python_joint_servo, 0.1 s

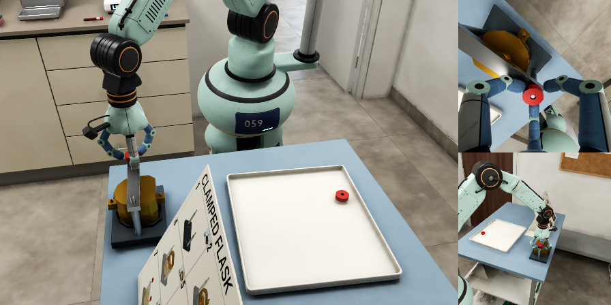R joints 46 31 94 6 48 122, 369 -388 120, 2 -3 -100, -99 -15 -2, 34, tips 0 -26 132, 22 11 132, -22 12 132. Torso joints 287. Base. Camera 1155 -324 693, -79 17 -59, 21 98 -1
arm.servo_j([0.795, 0.546, 1.632, 0.110, 0.844, 2.130])
arm.gripper.move(0.034)
arm.move_thumb(0.000, -0.026, 0.132)
arm.move_index(0.022, 0.011, 0.132)
arm.move_middle(-0.022, 0.012, 0.132)
torso.move(0.287)
base.move(0.000, 0.000, 0.000)

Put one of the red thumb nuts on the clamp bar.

arm.servo_j([0.807, 0.549, 1.626, 0.140, 0.852, 1.580])
arm.gripper.move(0.035)
arm.move_index(0.022, 0.012, 0.132)
arm.move_middle(-0.022, 0.013, 0.132)
